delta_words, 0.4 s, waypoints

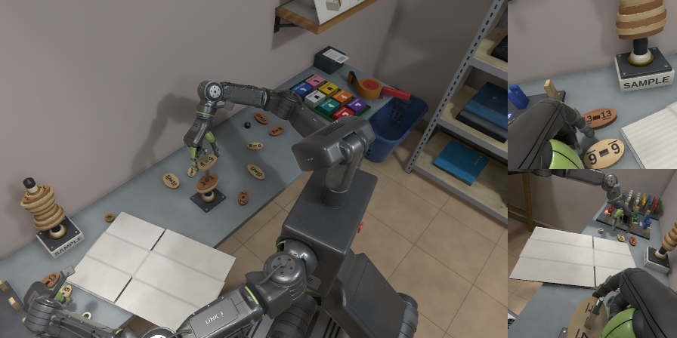R -99 923 858, 28 92 -26, -68 0 -74, 50, tips 16 3 125, 15 92 126, 6 45 62, -10 43 56, -22 42 51. L -485 1077 462, 15 93 35, 91 1 -42, 33, tips 15 -13 124, 15 -80 126, 7 -43 74, -10 -40 66, -21 -39 59. Base. Camera 1123, 4 74 67, 100 -6 0

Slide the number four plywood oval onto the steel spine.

R right 1 down 75 close 15t500510500i501489500m500500500r500500500l501499501 L right 0 tipaway 0 close 1t500501500i500500500m500500500r500500500l500500500 B500500500
